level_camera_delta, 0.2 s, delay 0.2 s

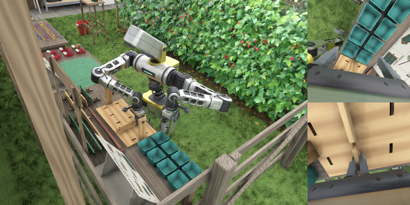R -73 1058 1145, 1 100 1, -60 0 80, 7. L 123 860 916, 0 100 0, -58 0 -81, 110. Base. Camera 1105, 2 61 79, 100 -4 0

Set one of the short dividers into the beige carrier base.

R500513499500500500493 B500500500
